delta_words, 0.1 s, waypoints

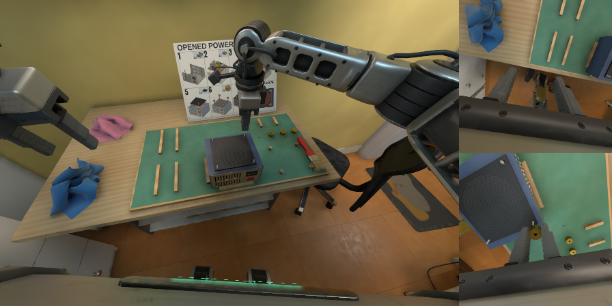R 47 308 361, 0 100 0, -1 0 100, 19. L -281 198 178, -3 99 16, 98 0 19, 61. Base. Head 3 51. Camera 458, 0 78 63, 100 0 0

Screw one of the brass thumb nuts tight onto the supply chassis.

R left 2 near 1 ccw 11 close 19 L right 0 ccw 1 B500500500 E496499
